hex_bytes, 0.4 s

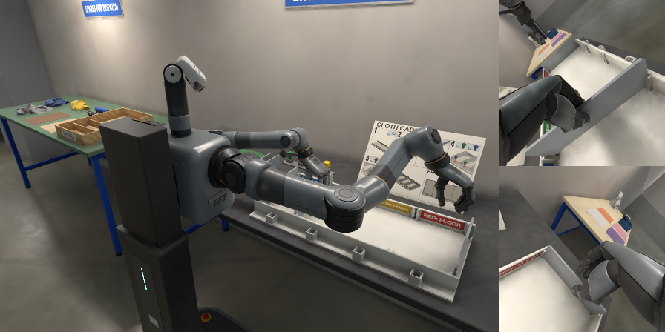R 582 539 837, 0 100 -1, 92 0 -39, 22, tips 16 27 123, 25 66 124, 6 66 125, -14 66 121. L 233 636 1105, 1 100 -4, -72 4 69, 0, tips 17 -38 123, 24 -54 125, 6 -54 124, -13 -52 121. Base. Camera 728, -2 43 90, 100 4 0

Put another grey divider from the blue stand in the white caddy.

800800800800800800C3880080080080080080080080080080080080080680A870800800800FFF800800800800800800800800800800800800800800800
